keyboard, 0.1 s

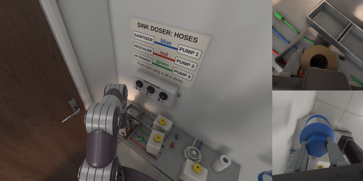R 617 590 135, 1 100 1, -14 1 -99, 41. L -68 841 538, 6 76 65, 100 0 -9, 60. Base. Camera 936, 0 70 71, 100 0 0

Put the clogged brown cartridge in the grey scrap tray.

R> x40 L> x10
